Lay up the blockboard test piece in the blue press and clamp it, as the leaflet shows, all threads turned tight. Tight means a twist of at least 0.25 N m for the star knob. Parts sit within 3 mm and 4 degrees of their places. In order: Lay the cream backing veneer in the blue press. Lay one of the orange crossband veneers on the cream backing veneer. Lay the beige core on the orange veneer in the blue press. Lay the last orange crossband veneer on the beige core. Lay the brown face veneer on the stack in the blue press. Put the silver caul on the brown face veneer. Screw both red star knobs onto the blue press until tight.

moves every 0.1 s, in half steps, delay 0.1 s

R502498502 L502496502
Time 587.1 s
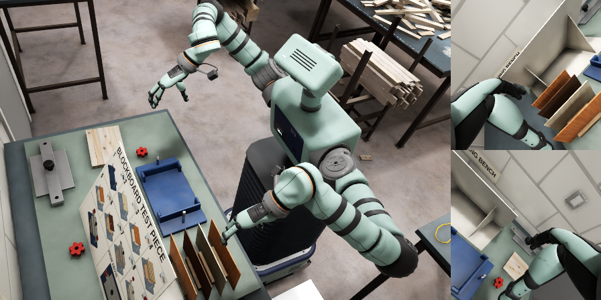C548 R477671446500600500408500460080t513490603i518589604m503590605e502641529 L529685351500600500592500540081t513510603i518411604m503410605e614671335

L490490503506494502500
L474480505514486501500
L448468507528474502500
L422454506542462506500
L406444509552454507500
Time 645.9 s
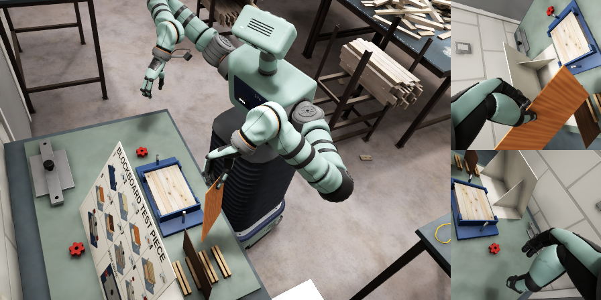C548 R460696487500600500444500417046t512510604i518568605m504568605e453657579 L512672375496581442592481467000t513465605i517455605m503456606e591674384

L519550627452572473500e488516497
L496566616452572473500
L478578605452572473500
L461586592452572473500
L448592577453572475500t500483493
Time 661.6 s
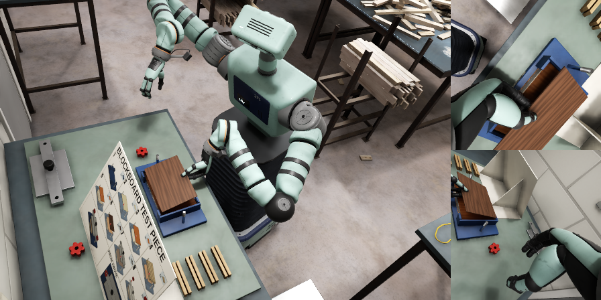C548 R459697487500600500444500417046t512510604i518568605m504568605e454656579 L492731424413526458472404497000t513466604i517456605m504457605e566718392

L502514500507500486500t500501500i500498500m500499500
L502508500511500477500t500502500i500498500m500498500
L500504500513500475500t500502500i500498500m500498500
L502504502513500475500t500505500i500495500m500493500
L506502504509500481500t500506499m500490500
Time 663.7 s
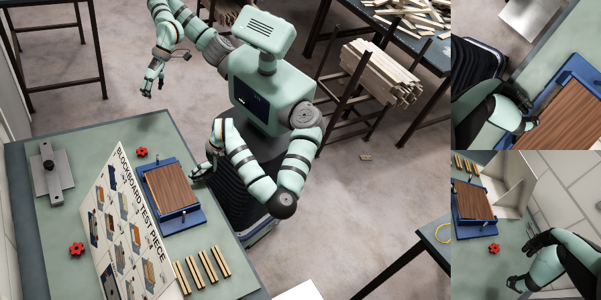C548 R459697487500600500444500417046t512510604i518568605m504568605e454656579 L499736427423552463450415486014t513474604i518447606m504448605e565709389

L485498491e498518506
L488500493
L490500495
L492500496
L498498498
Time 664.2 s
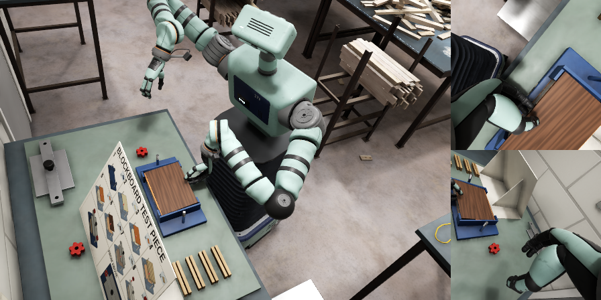C548 R460697487500600500444500417046t512510604i518568605m504568605e454656579 L495736425423552463450415486014t513474604i518447606m504448605e564711391

L504496500i500501499
L514492505
L525488513
L521490509
hold
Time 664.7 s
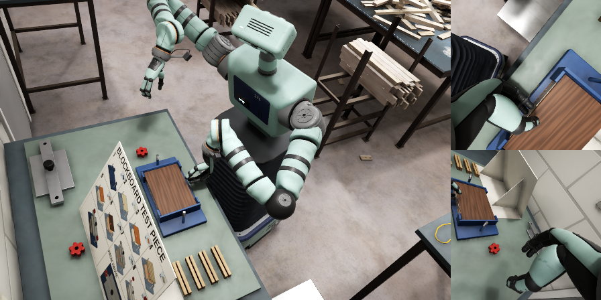C548 R459697487500600500444500417046t512510604i518568605m504568605e454656579 L497736425423552462450415486014t513474604i518448605m504448605e564710390

L502498502
hold
L502492502
L508472504
L512450505
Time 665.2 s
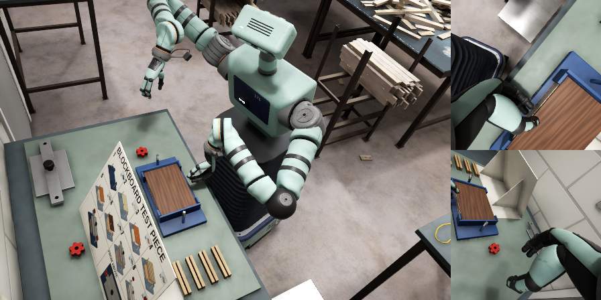C548 R459697487500600500444500417046t512510604i518568605m504568605e454656579 L498735426423552463450415486014t513474604i518448605m504448605e564709390

L514442507
L514446505
L508466504
hold
hold
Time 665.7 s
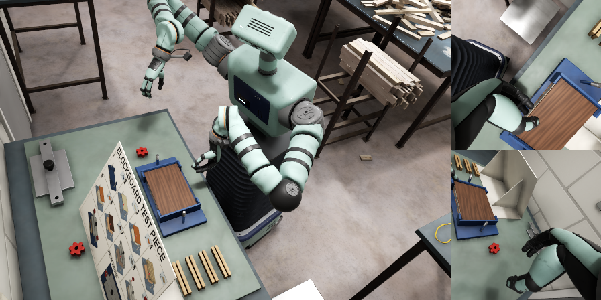C548 R460696487500600500444500417046t512510604i518568605m504568605e454656579 L501723428423552463450415486014t513474604i518448605m504448605e564695388

hold
B500500501
B500499508
B500497521
B500495535
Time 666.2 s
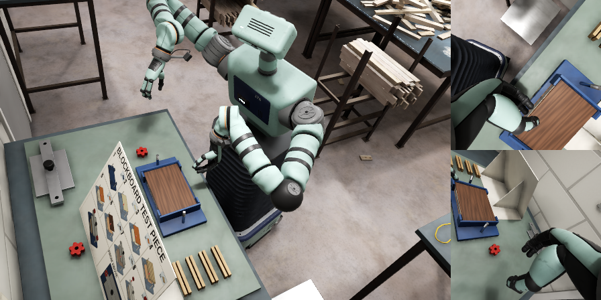C548 R460696485500600500446500416046t512510604i518568605m504568605e453656578 L502723427424552461450415485014t513474604i518448605m504448605e565695388

B500494547
B500492557
B500491565
L502496502 B501490570
B501490571
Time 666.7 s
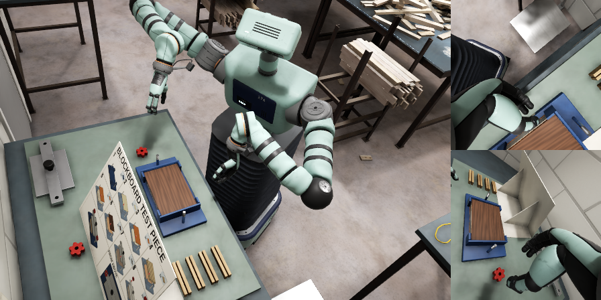C548 R465697468500600500462500407046t512510604i518568605m504568605e441656557 L518723418432552448454415476014t513474604i518448605m504448605e587695392

B500491568
B500492562
B500492554
B500494543
B500496530
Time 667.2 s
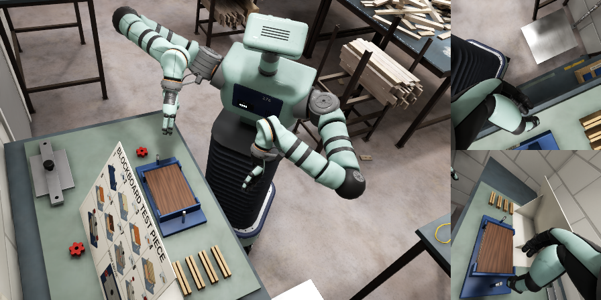C548 R478696447500600500486500401046t512510604i518568605m504568605e432656527 L541722411447552433461415465014t513474604i518448605m504448605e614695403

B500498515
hold
hold
R498498502 B500500500
R482504499500506500500t500499500i500501500m500501500
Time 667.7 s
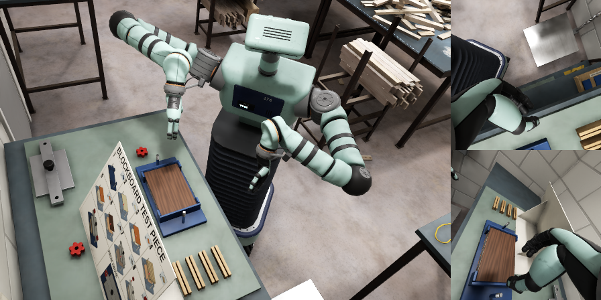C548 R481697443500600500492500400046t512510604i518568605m504568605e431656520 L546722411451552430463415463014t513474604i518448605m504448605e620695406

R460510496500514500500
R430520494500524500500
R403528491500530500500
R387534490500530502500
R381536488500528502500
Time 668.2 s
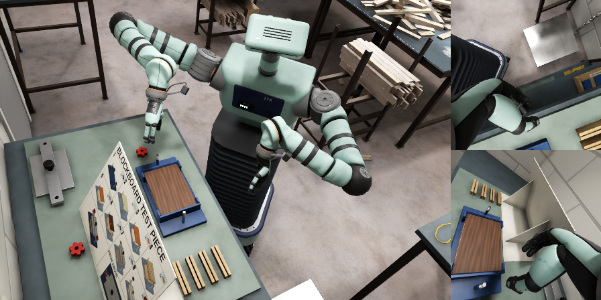C548 R463702440501600500473501404047t512509604i518569605m504569605e430660526 L546722411451552430463415463014t513474604i518448605m504448605e620695406

R381536488498526502500
R381536488498526502500
R381536488500526502500
R381536488500524502500
R381536486500524502500
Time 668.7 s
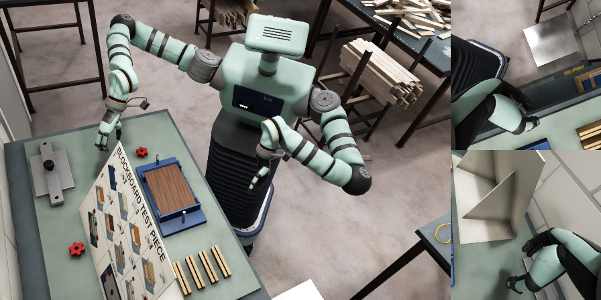C548 R429713437501600500450501413047t512509604i518569605m504569605e429665531 L546722411451552430463415463014t513474604i518448605m504448605e620695406

R381536486498526504500
R381534488498526504500e496502462
R381534488500528502500e495504452
R387530488498530502500
R397530488498530504500
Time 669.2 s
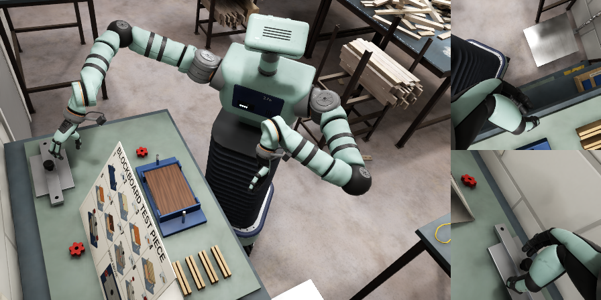C548 R396724434501600501430501429047t512509604i518569605m504569605e427667524 L546722411451552430463415463014t513474604i518448605m504448605e620695406

R423522490500524504500
R452512495500518502500
R478502497498510502500
hold
hold
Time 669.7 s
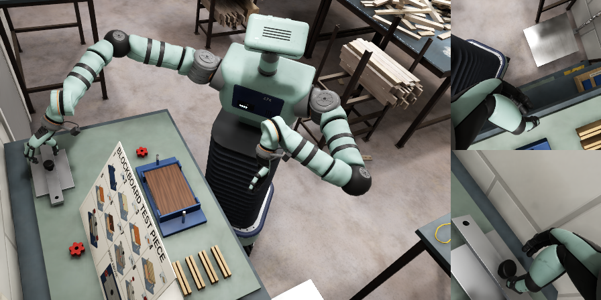C548 R380729432500600500419500441047t512509604i518569605m504569605e427670514 L546722411451552430463415463014t513474604i518448605m504448605e620695406

hold
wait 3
R504496500
hold
hold
hold
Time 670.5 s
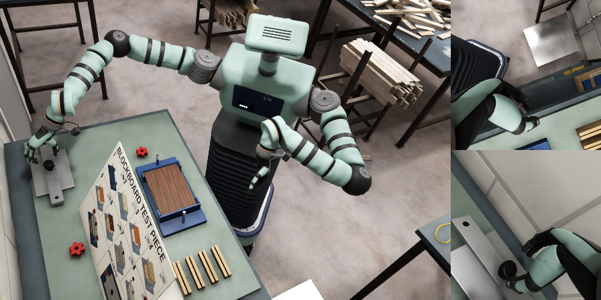C548 R380729431500600500419500441047t512509604i518569605m504569605e427670514 L546722411451552430463415463014t513474604i518448605m504448605e620695406

R502510502
R502526504
R502534502
R504538502
R504534502
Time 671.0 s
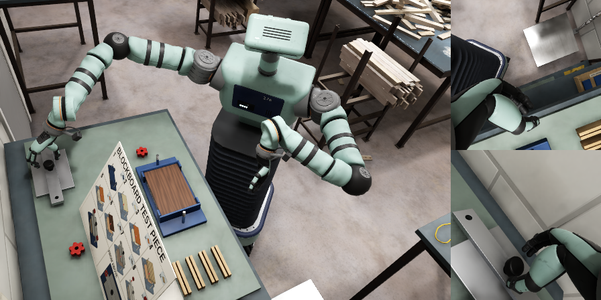C548 R380736432500600500419500441047t512509604i518569605m504569605e426672513 L546722411451552430463415463014t513474604i518448605m504448605e620695406

R504528502
R502514502
R502502502
hold
Rt500503500i500497500m500497500
Rt500505500i500495500m500495500
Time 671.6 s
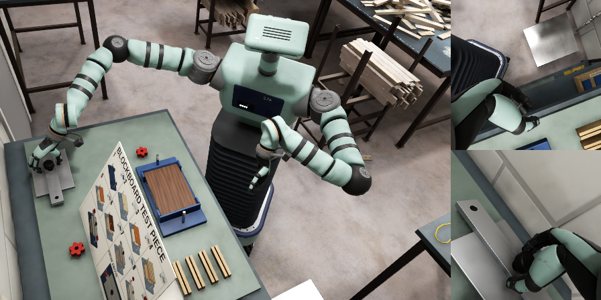C548 R380742432500600500419500441047t512509604i518569605m504569605e426674512 L546722411451552430463415463014t513474604i518448605m504448605e620695406

Rt500505500i500495500
Rt500505500i500495500m500495500
Rt500504500i500495500m500495500
Rt500504500m500495500
Rt500504500i500496500m500495500
